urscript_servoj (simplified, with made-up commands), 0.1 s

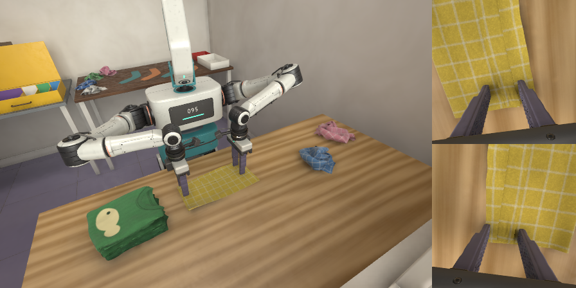R joints 102 42 -92 123 -79 90 -10, 356 -142 814, 0 0 -100, 100 0 0, 49. L joints 119 34 -111 121 -70 75 -10, 355 115 814, -1 0 -100, -100 0 1, 49. Torso joints 195. Base. Camera 960 -233 1450, -75 31 -59, 42 91 -6
right: servoj([1.7787, 0.7366, -1.6119, 2.1421, -1.3833, 1.5716, -0.1680])
right: rq_move(157)
left: servoj([2.0843, 0.5871, -1.9434, 2.1073, -1.2275, 1.3081, -0.1798])
left: rq_move(157)
set_torso([0.195])
set_base([0.000, 0.000, 0.0000])

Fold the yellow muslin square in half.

right: servoj([1.7801, 0.7348, -1.6093, 2.1352, -1.3727, 1.5768, -0.1727])
left: servoj([2.0834, 0.5878, -1.9409, 2.1015, -1.2184, 1.3128, -0.1873])
